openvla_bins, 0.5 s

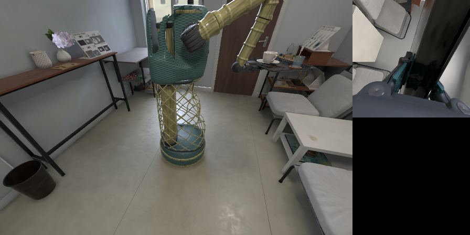R 714 -416 1124, 99 -7 12, 0 -83 -56, 7. Base. Camera 1409, -3 -80 -60

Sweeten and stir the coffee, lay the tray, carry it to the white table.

128 128 128 128 128 128 0 150 128 128
